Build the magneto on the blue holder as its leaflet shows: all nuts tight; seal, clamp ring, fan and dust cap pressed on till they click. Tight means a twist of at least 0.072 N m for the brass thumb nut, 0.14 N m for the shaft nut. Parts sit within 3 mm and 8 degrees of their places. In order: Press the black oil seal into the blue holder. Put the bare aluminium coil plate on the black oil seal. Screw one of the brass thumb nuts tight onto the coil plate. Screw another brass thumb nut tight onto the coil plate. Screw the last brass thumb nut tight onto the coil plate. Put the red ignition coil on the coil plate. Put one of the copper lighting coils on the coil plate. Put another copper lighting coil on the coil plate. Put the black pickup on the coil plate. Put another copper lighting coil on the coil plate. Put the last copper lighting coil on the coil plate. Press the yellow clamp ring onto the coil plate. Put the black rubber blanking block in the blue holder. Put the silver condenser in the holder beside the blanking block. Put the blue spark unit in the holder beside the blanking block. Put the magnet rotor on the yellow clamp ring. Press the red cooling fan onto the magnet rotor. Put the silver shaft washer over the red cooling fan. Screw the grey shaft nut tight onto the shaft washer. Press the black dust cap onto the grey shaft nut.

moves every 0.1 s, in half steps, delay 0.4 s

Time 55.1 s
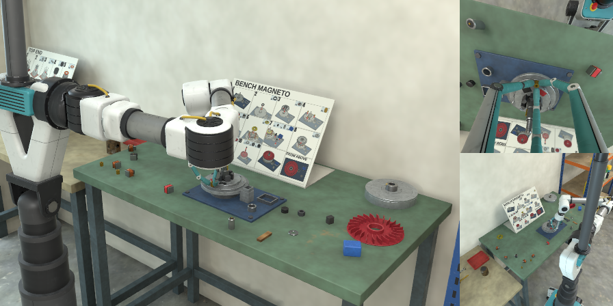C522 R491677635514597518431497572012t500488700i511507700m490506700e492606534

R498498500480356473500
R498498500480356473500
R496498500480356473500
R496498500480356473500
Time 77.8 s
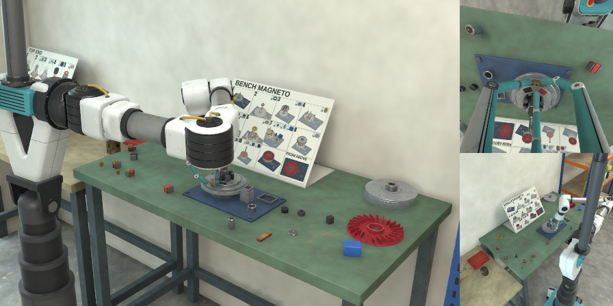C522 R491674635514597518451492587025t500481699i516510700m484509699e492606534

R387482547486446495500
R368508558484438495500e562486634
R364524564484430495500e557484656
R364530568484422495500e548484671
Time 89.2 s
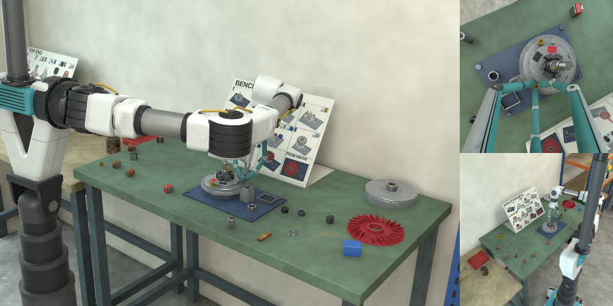C522 R514677643478597506507495600008t500489699i508507700m489503699e502608553

R496498500533356492500i502501500
R498498500533356492500t500499501i502500500m500502501
R496498500533356492500i502499500
R496498500533356490500t500499501i502499500m500502501
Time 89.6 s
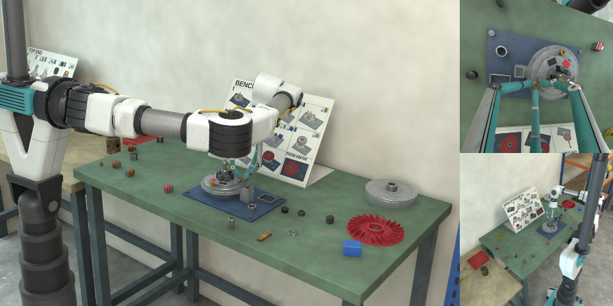C522 R514676643478597506435481574013t500487698i510509700m488504698e502608554

R496496500533356490500t500499500m500501500
R498496498533356490500
R498496498533356492500
R498498500533356492500m499501500
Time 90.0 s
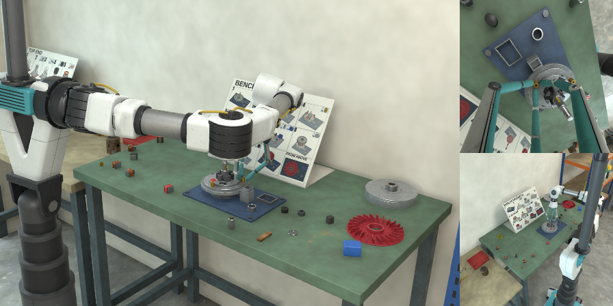C522 R514676643478597506403477507015t500486699i512509700m488506699e502609554

R496498500533356492500
R496498500533356490500
R496496500533354490500e502496500
R498496500533354490500
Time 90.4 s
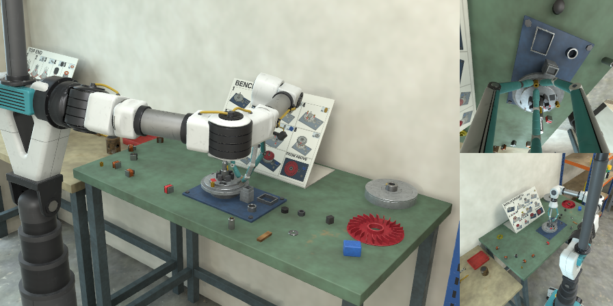C522 R514676643478597506431489428016t500485699i513508700m488507699e502609554

R498496500533356492500
R498498500533356492500
R498498500533356492500
R496498500533356492500
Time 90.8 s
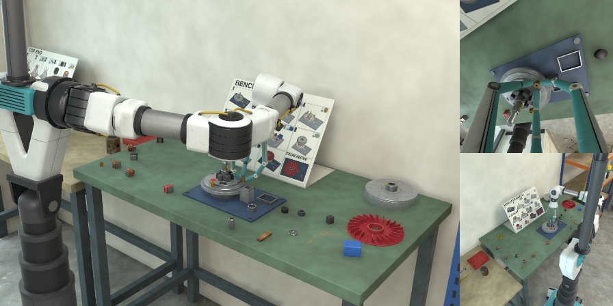C522 R514676643478597506509508401017t500485699i513508700m487507699e502609554

R496496500531356492500
R496496500531356490500
R496498500533356490500
R496502498533356492500
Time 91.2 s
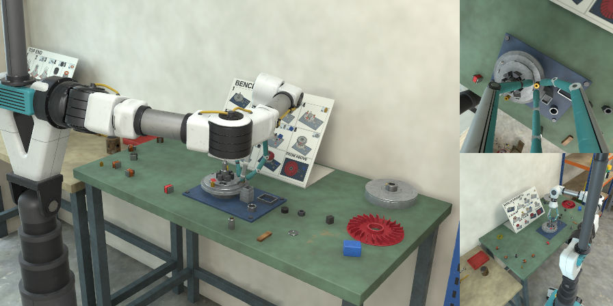C522 R514676643478597506586522453017t500485699i513508700m487507699e502609554

R498504498531364492500
R498504500520402495500
R498500500510448497500
hold
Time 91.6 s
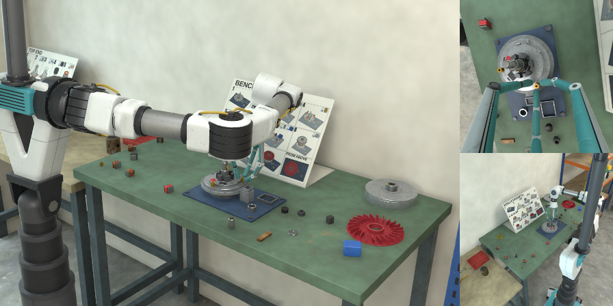C522 R514676643479598506594519527017t500485699i513508700m487507699e502609554

hold
hold
hold
R496498500498508500500t500504500i495497499m504498500
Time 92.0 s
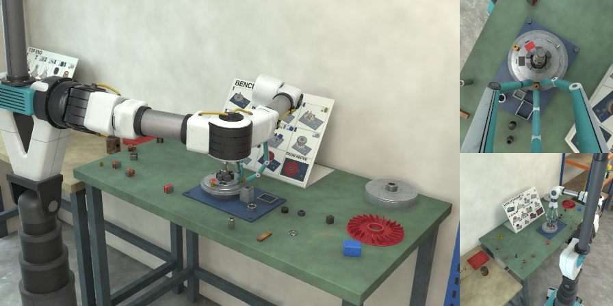C522 R514677643478597505560509580017t500485699i513508700m487507699e502609554

R496498500496524502500
R496498500488564503500t500504500i496497500e500494496
R498498500478602507500t500504500i501500500m500500501
R498498500471630508500t500501499i498499499m502499499
R498498500469640508500t500505498i493496497m507495497
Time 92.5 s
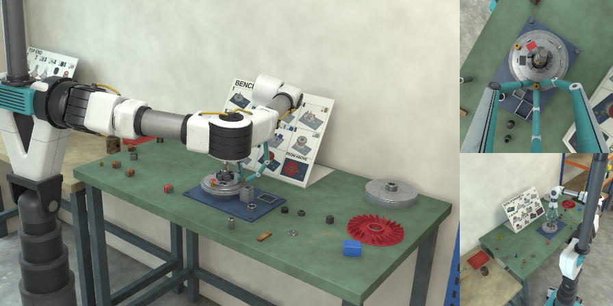C522 R514677643478597505560509580016t500486699i512508700m487507699e502609554

R496498500467642508500t500509496i488493495m512492494
R496496500467644508500t500511496i487493495m513492495
R496496500467644508500i487495495m512492495
R498496500467644508500
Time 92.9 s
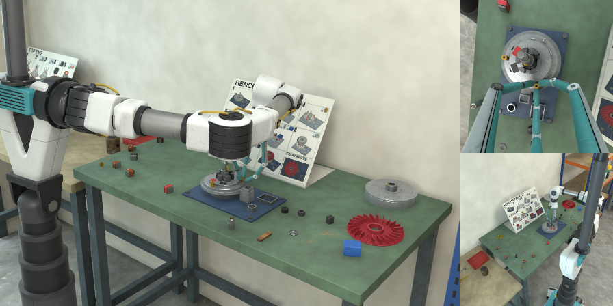C522 R514677643478597506590518540010t500489700i510506699m489507700e502609554

R496496498467644508500m511490495
R496496498467644508500
R496496498467644508500
R496496498467644508500i486497496m510490495
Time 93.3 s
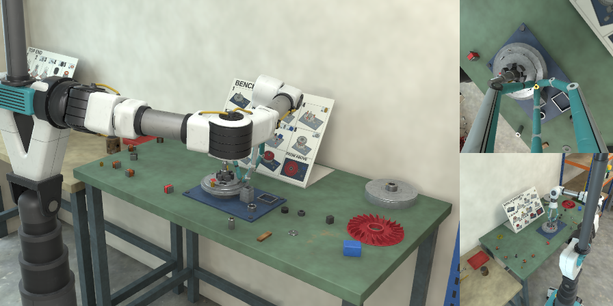C522 R514677643478597506582522447007t500491698i509503699m492506699e502609554

R496496500467644508500e500496496
R496496500467644508500
R496496500467644508500
R496496500467644508500
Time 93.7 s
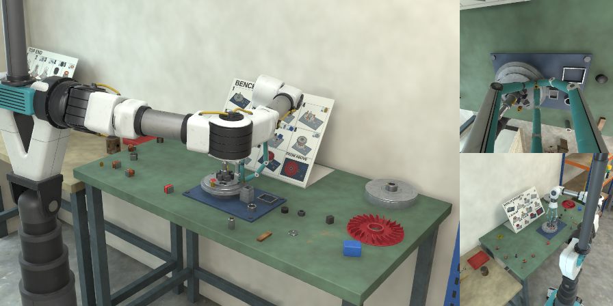C522 R514678643478597506523511403007t500491698i509503698m492506699e502609554

R496496500467644508500
R494496500467644508500i486497495m511489494
R494496500467644508500
R494496500467644508500
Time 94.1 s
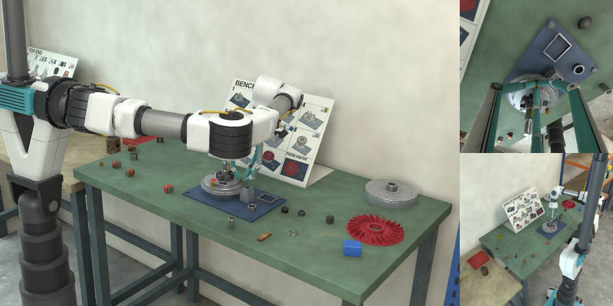C522 R514678643478597506434490425007t500491698i509504699m491506699e502609554

R496496502469644508500
R496496502469644508500
R496496502469644508500
R496496502467644508500e502494498
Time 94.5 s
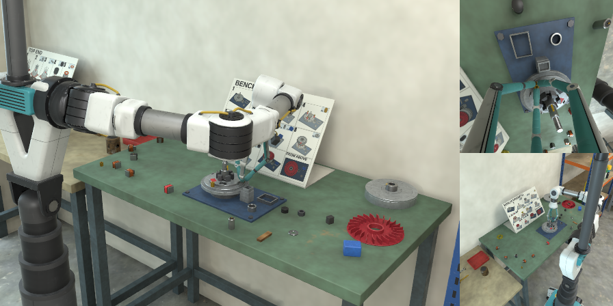C522 R514678642478597506403479492006t500491698i508504699m491505699e502609554

R498496502467644508500
R498496502469636508500
R498496502480598507500
hold
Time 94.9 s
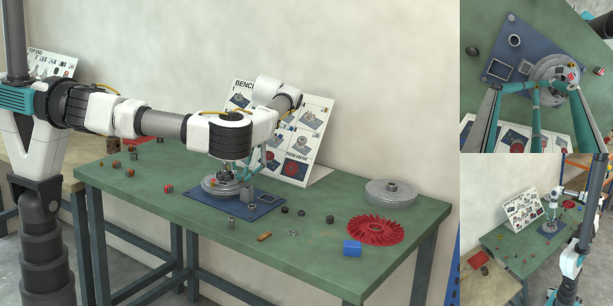C522 R514677642479598506432481571006t500491698i508504699m490505699e502609553

hold
R498496500500504500500t500508498m512491495
hold
hold
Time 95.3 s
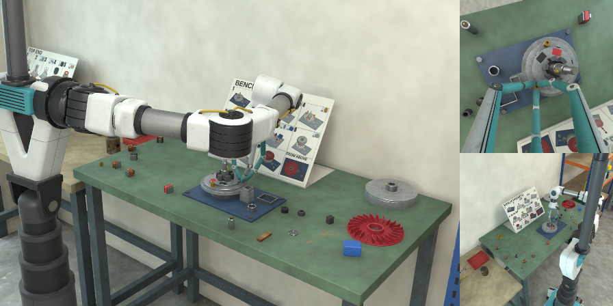C522 R514677643478597505506496600007t500491698i508504699m490505699e502608554

R498496500502490498500t500505499i493498498m506496498
R498494500506476498500t500500499i500501500m500500501
R498492500514438497500t500499500i501501500m499500500
R498492500522398495500t500499500i501501500m499501500
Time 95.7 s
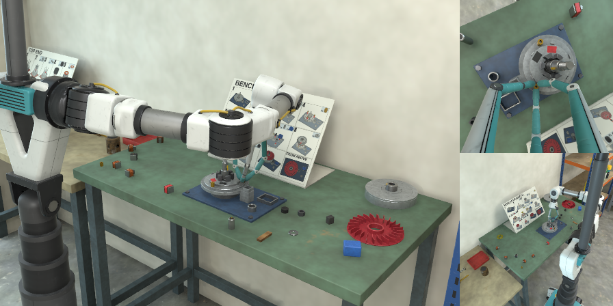C522 R514677643478597506510496599007t500490699i508504699m490505699e502608554

R498492500529370492500t500499499i501500499m499501499
R496494500531360492500t500499499
R496496500533358492500
R496498498533356492500
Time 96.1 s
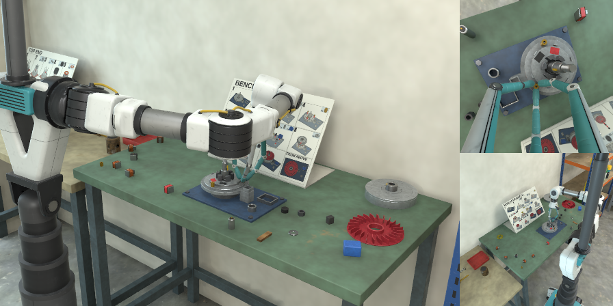C522 R514677643478597506496493600010t500488699i510505700m489505700e502608553

R496498500533356490500
R498496500533356490500i502501500
R496496500533356490500t500499501i502502501m499501501
R498498500531356492500
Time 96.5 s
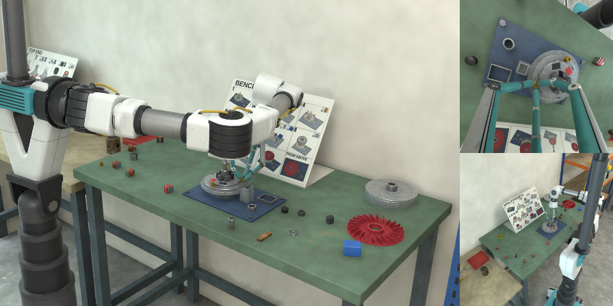C522 R514676643478597506421479557012t500487698i510505699m488506699e502608554

R498498500533356492500t500499501
R496498500533356492500
R496498500533356490500
R496496500533356490500t500499500e502494498
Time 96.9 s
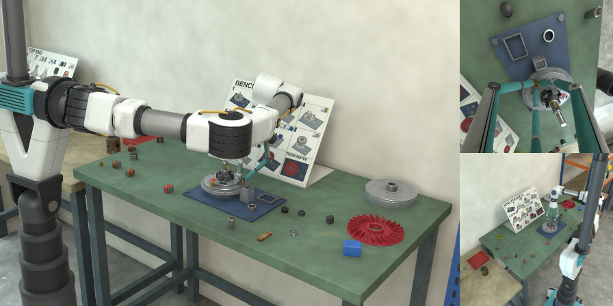C522 R514676643478597506405480474014t500486699i512507699m488506699e502609554

R498496500533356490500
R498496500533356492500
R496498498533356492500m500501500
R496498498533356492500
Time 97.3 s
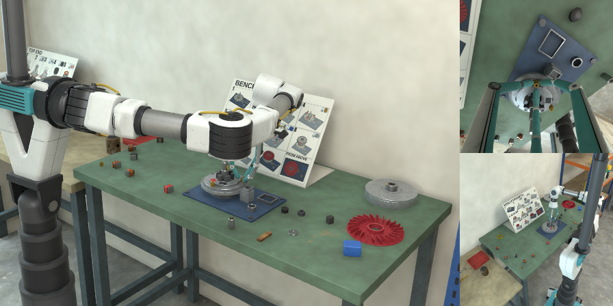C522 R514677643478597506448493415016t500486699i512507700m487507700e502609554

R496496498533356492500
R498496500531356492500
R498496500531358492500
R498498500533358492500
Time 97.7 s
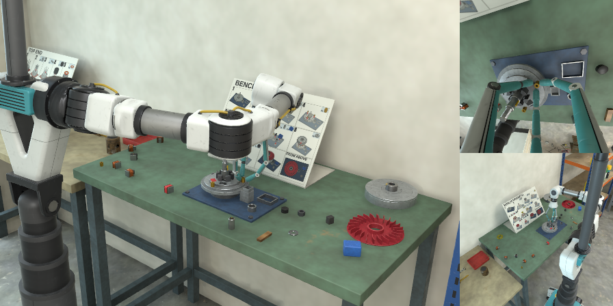C522 R514677643478597506540514409017t500485699i512507700m487507700e502608553

R496498500533356492500
R496498500533356492500
R496500500533356490500
R498504500531364492500
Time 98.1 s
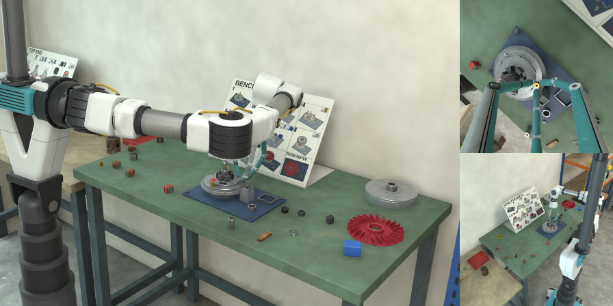C522 R514676643478597505590522463017t500485699i512507700m487508700e502609554

R498504500522402493500
hold
hold
R496498498500496500500
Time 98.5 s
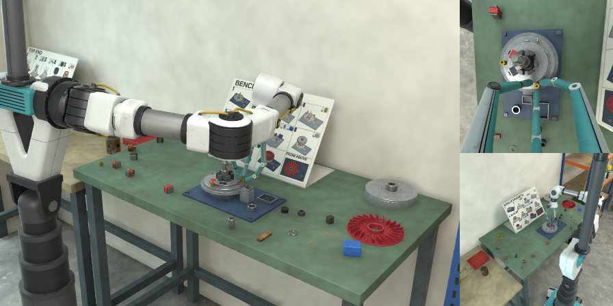C522 R514677643478597506582515556017t500485699i512507700m487508700e502609553

hold
Rt500499501
R496498500498506500500t500503501i496497500m505497500
R496498500498514500500t500503501
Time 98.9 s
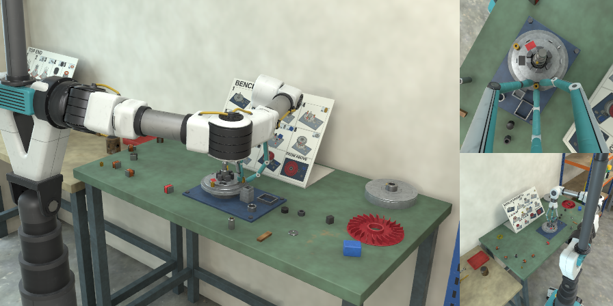C522 R514677643478597506560508580016t500485699i512507700m487508700e502609554

R498498500492542502500t500505500i496497500m505497500
R498496500482582505500t500506500i495498500m501499500
R496498500474618506500t500503499i496499499m504497498e502496500
R498498500469636508500t500506497i491496496m509493496
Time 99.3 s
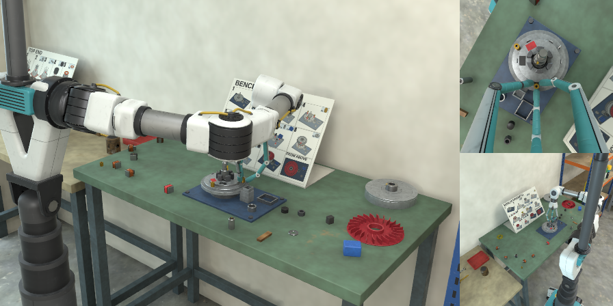C522 R514677643478597506561509579012t500487700i511506700m489507700e502609554

R498498500469642508500t500510495i486494493m515490493
R498496500469644508500t500511495i484494493m515490493
R496496498467644508500t500511496i485495494
R496496498467644508500i485496495m514490494
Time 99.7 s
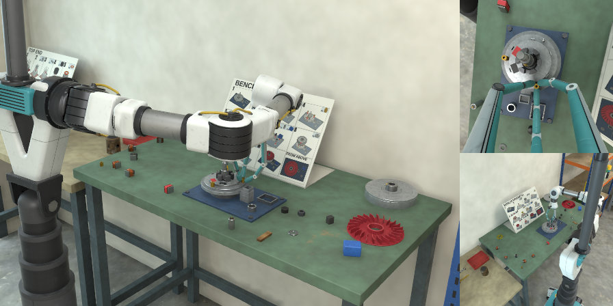C522 R514677643478597506590518540009t500490700i510504700m490507700e502609554

R496496498467644508500m513489494
R496496498467644508500i484497495
R496496498467644508500
R496496500467644508500
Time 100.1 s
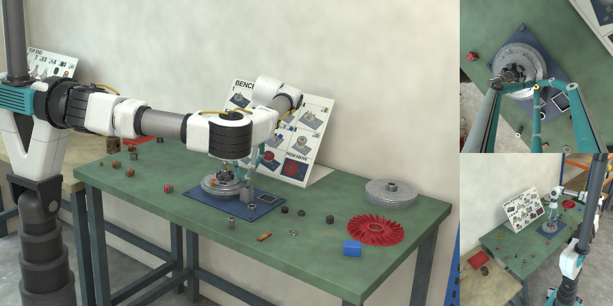C522 R514678643478597506587522456006t500491699i509503699m492506699e502609554

R496496500467644508500
R496496500467644508500
R496496500469644508500i484498495m512487494e502492498
R496496500469644508500
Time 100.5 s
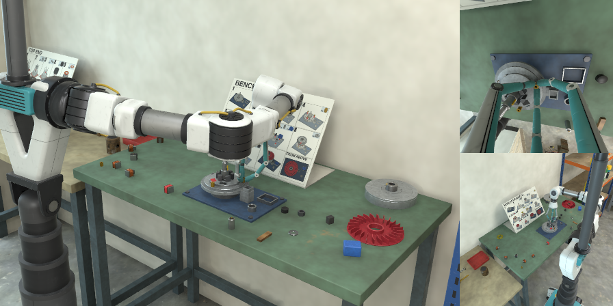C522 R514678643478597506523511403006t500491699i509503699m492506700e502609554

R496496500469644508500
R494496500467644508500
R494496500467644508500
R496498502467644508500t500509497i483498494m513487493
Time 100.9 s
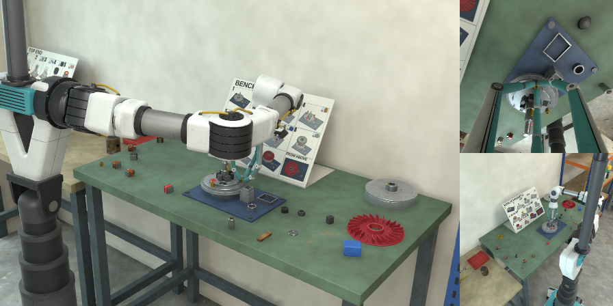C522 R515678643478597506434490426006t500491699i509503699m491506700e502608553

R496498502467644508500
R496498502467644508500
R496496502469644508500
R496496502469644508500
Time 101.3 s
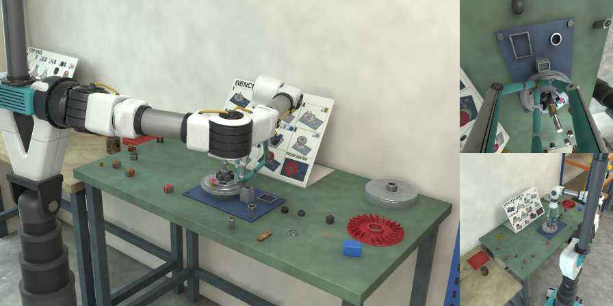C522 R514677642479598506403479492006t500491699i508504699m491506700e502608553

R498496502469646508500
R498496502469646508500
R498496502473620508500
R498496500484574505500
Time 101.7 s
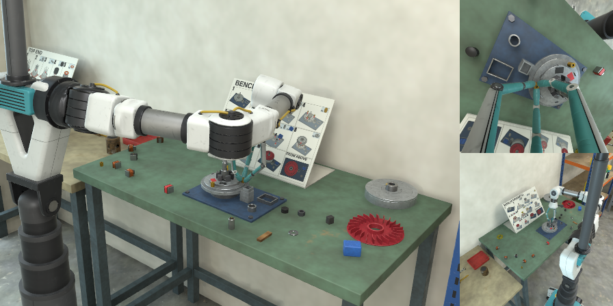C522 R514678642479598506440482578006t500491699i508504699m491505700e502608553

hold
hold
hold
Rt500506498i488499496m510492496
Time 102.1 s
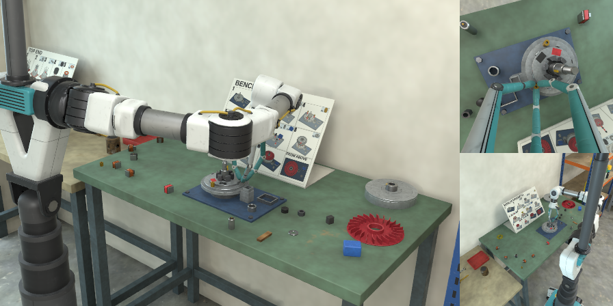C522 R514678643478597506503495600007t500490699i508505699m490505700e502609553

R498496500500498500500t500505499i491499497m508494497
R498496500502490500500t500502500i497500499m503498499
R498496500506476498500t500500499i500500499m499500500
R498494500514438497500t500499500i501501500
R498492500522398493500t500499500i501501500m498501500
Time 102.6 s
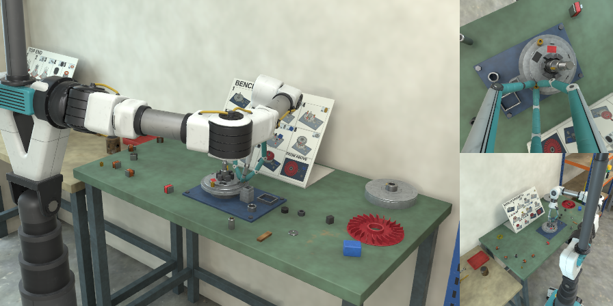C522 R514678643478597506511497599007t500490699i508505699m490505700e502609554

R498492500529370492500t500498500i502501500m498501500
R496494500531360492500m498502500
R496496500533356492500
R496498500533356492500t500499500i502501500e502494498
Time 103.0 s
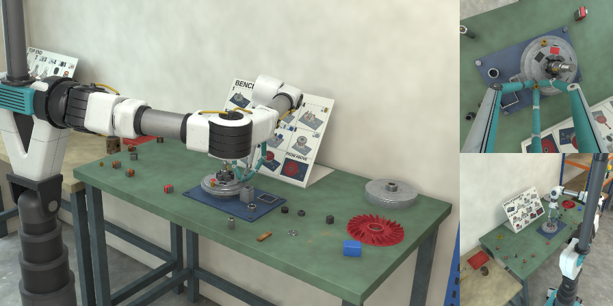C522 R514677643478597506496493600010t500488699i510506699m489506700e502609554

R498498500533356492500t500499500
R498496500533356490500
R496496498533356490500
R496498498533356490500
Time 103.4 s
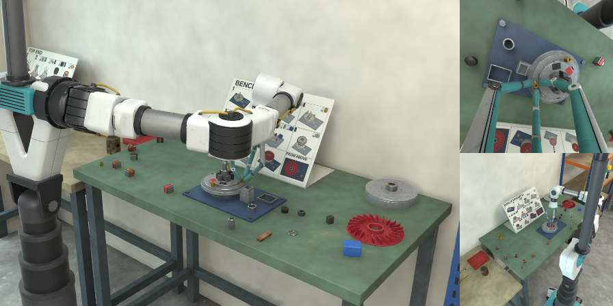C522 R514677643478597506427480566015t500487699i511507700m487507700e502609554

R496496500533356492500
R498496500531356492500
R498498500531356492500
R496498500533356490500
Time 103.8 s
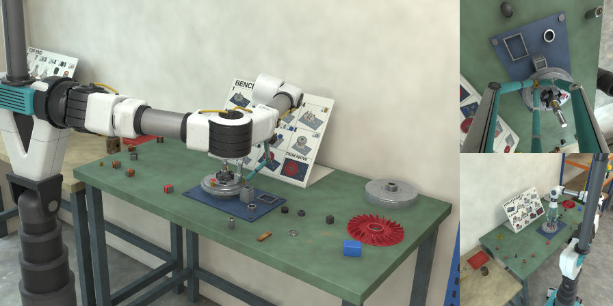C522 R514677643478597506403479485017t500486699i513507700m487507700e502608554

R496496500533356492500
R496496500533356492500
R498498500533356492500
R498498500533356492500
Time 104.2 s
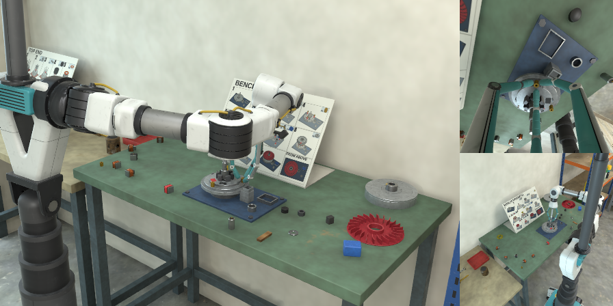C522 R514677643478597505448493415017t500486699i513507700m487507700e502609554

R496498498533356492500
R496496498533356492500
R498496500533356492500
R498496500533356490500e502494498
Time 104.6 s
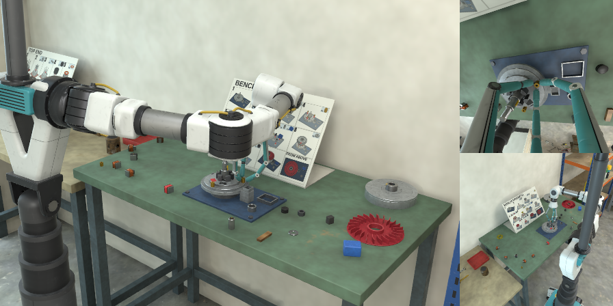C522 R514677643478597506540514409017t500486699i513507700m487507700e502609554

R498498500533356490500
R496498500533356492500
R496502500533356492500
R496506500531364492500
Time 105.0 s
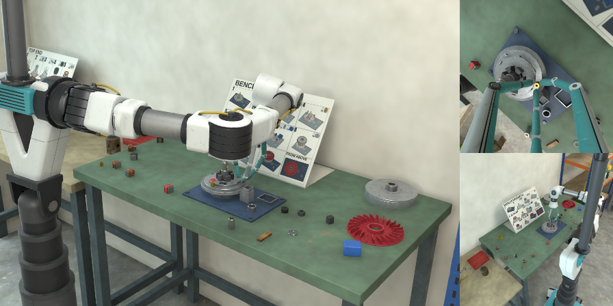C522 R514677643478597506594523473017t500486699i513507700m487507700e502609554

R498504500520402493500
R498500500510448497500
Rt500499501
hold
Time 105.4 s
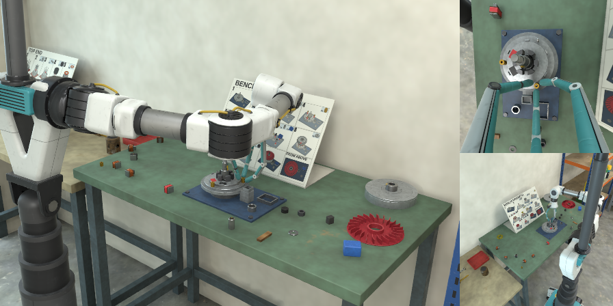C522 R514677643478597506581515556017t500486699i513507700m487507700e502609553

R496498498
hold
Rt500498500
Rt500503500i497499500m504498500
